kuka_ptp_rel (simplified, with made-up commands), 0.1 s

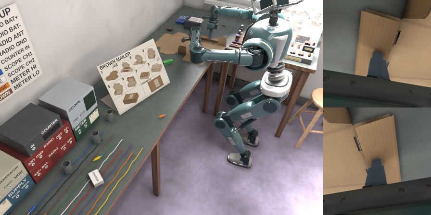R joints 60 58 -57 99 81 -95 36, 467 -303 34, 1 12 -99, 0 -99 -12, 0. L joints 85 20 -91 90 88 -81 70, 468 16 35, 0 -13 -99, 0 -99 13, 0. Torso joints 284. Base. Camera -77 1563 1083, 34 -64 -69, -89 -46 0

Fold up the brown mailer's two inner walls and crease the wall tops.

R: PTP_REL {A1 0.17, A2 -0.17, A3 -0.09, A4 -0.15, A5 -0.02, A6 -0.24, A7 0.05}
L: PTP_REL {A1 0.02, A2 -0.04, A3 -0.04, A4 -0.04, A5 0.01, A6 -0.15, A7 0.01}
L: GRIP(0.3)
